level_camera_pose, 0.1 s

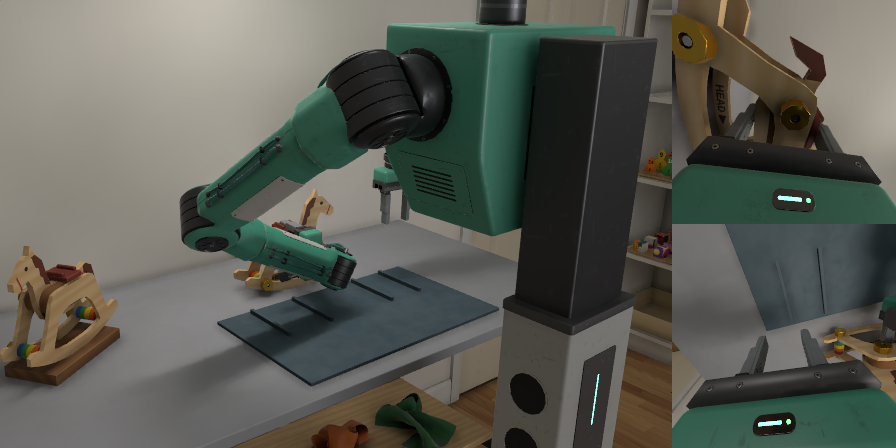R 150 511 1653, -1 100 0, -82 -1 -57, 49. L -108 566 1617, -57 0 82, 0 -100 0, 77. Base. Camera 673, 1 31 95, 100 -2 0
R537628663499600500418499443049 L473641654443500582500400500077 B500500500

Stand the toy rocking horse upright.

L473642654443501582499400501060
